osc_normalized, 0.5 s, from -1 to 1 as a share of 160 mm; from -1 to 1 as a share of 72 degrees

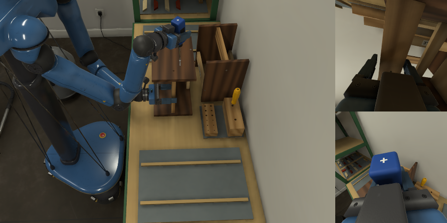R 609 -54 496, 67 69 -28, 72 -69 3, 46. L 580 -79 140, 100 2 0, -2 100 0, 76. Base. Camera 526 -1026 1278, 1 59 -80, 100 -2 0

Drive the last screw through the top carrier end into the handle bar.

[-0.089, 0.043, -0.143, -0.022, 0.043, -0.003, 0.22, 0.000, 0.000, 0.000, 0.000, 0.000, 0.000, -0.61, 0.000, 0.000, 0.000]
